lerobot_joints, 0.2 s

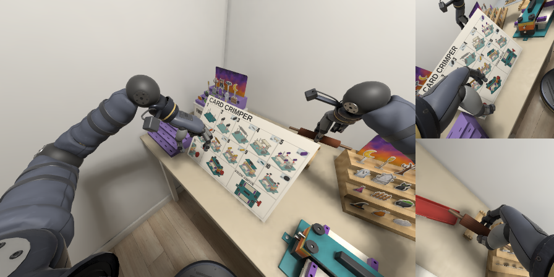R joints 80 48 -63 99 51 -96 64, 610 -283 181, 0 0 -100, 91 -40 0, 21, tips 16 28 125, 25 64 125, 6 64 125, -10 43 56, -22 42 51. L joints 65 52 -42 123 91 -85 2, 433 143 190, -1 0 -100, -44 90 0, 60, tips 15 -9 124, 24 -84 125, 6 -84 125, -10 -40 66, -22 -39 60. Torso joints 653. Base. Camera 133 20 521, 72 18 -67, 25 -97 0
{"right_j1.pos": 80.3, "right_j2.pos": 48.5, "right_j3.pos": -63.3, "right_j4.pos": 99.3, "right_j5.pos": 51.4, "right_j6.pos": -96.1, "right_j7.pos": 64.3, "right_grip.pos": 22, "right_thumb_x.pos": 15.9, "right_thumb_y.pos": 28.2, "right_thumb_z.pos": 124.5, "right_index_x.pos": 24.5, "right_index_y.pos": 64.1, "right_index_z.pos": 125.4, "right_middle_x.pos": 6.1, "right_middle_y.pos": 64.2, "right_middle_z.pos": 125.4, "right_ring_x.pos": -10.5, "right_ring_y.pos": 42.8, "right_ring_z.pos": 56.0, "right_little_x.pos": -22.2, "right_little_y.pos": 42.0, "right_little_z.pos": 50.7, "left_j1.pos": 64.5, "left_j2.pos": 51.6, "left_j3.pos": -41.8, "left_j4.pos": 123.1, "left_j5.pos": 90.6, "left_j6.pos": -84.6, "left_j7.pos": 1.5, "left_grip.pos": 63, "left_thumb_x.pos": 15.1, "left_thumb_y.pos": -9.1, "left_thumb_z.pos": 124.1, "left_index_x.pos": 24.0, "left_index_y.pos": -84.3, "left_index_z.pos": 125.3, "left_middle_x.pos": 6.4, "left_middle_y.pos": -84.3, "left_middle_z.pos": 125.3, "left_ring_x.pos": -10.1, "left_ring_y.pos": -40.0, "left_ring_z.pos": 66.1, "left_little_x.pos": -21.6, "left_little_y.pos": -39.4, "left_little_z.pos": 59.6, "t1.pos": 652.5, "forward.pos": 0.0, "left.pos": 0.0, "turn_left.pos": 0.0}

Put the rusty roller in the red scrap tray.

{"right_j1.pos": 80.3, "right_j2.pos": 48.7, "right_j3.pos": -63.2, "right_j4.pos": 99.7, "right_j5.pos": 51.5, "right_j6.pos": -96.2, "right_j7.pos": 64.4, "right_grip.pos": 7, "right_thumb_x.pos": 19.3, "right_thumb_y.pos": 59.7, "right_thumb_z.pos": 112.0, "right_index_x.pos": 21.7, "right_index_y.pos": 47.5, "right_index_z.pos": 119.5, "right_middle_x.pos": 5.4, "right_middle_y.pos": 49.1, "right_middle_z.pos": 118.6, "right_ring_x.pos": -10.7, "right_ring_y.pos": 43.0, "right_ring_z.pos": 55.9, "right_little_x.pos": -21.8, "right_little_y.pos": 42.0, "right_little_z.pos": 50.6, "left_j1.pos": 64.6, "left_j2.pos": 51.6, "left_j3.pos": -41.8, "left_j4.pos": 123.5, "left_j5.pos": 90.6, "left_j6.pos": -84.7, "left_j7.pos": 1.8, "left_grip.pos": 62, "left_thumb_x.pos": 15.5, "left_thumb_y.pos": -9.1, "left_thumb_z.pos": 124.3, "left_index_x.pos": 23.9, "left_index_y.pos": -83.9, "left_index_z.pos": 125.3, "left_middle_x.pos": 6.4, "left_middle_y.pos": -84.5, "left_middle_z.pos": 125.3, "left_ring_x.pos": -10.2, "left_ring_y.pos": -39.9, "left_ring_z.pos": 66.1, "left_little_x.pos": -21.7, "left_little_y.pos": -39.6, "left_little_z.pos": 59.2, "t1.pos": 652.6, "forward.pos": 23.2, "left.pos": 1.1, "turn_left.pos": 5.8}
